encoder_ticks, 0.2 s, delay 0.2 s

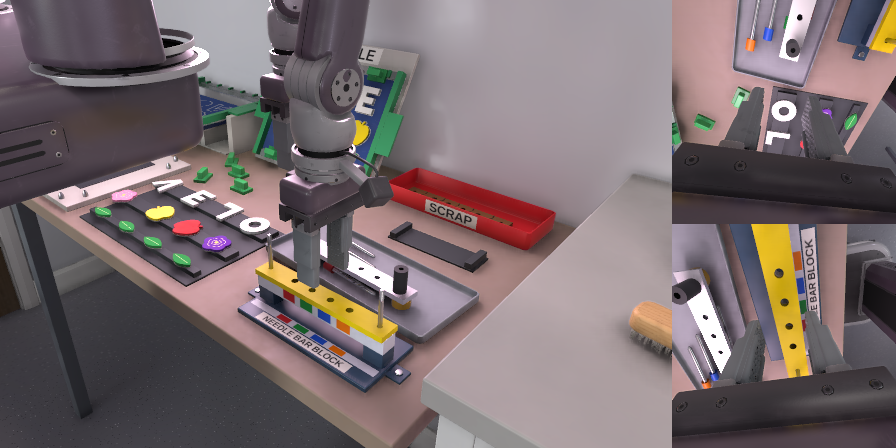R joints 8 22 65 104 0 -11 -99, 257 -217 877, -1 0 -100, -100 -1 1, 43. L joints -38 36 37 83 0 24 128, 379 -55 941, 0 0 -100, -100 -1 0, 41. Torso joints 830. Base. Camera -152 -597 1239, 66 58 -48, 66 -75 1
2141,2297,2792,3235,2048,1920,926,43,1621,2456,2466,2990,2044,2324,3508,41,830,0,0,2048

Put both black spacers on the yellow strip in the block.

2188,2308,2678,3148,2048,2109,879,40,1579,2585,2417,2936,2048,2297,3546,41,827,0,0,2048
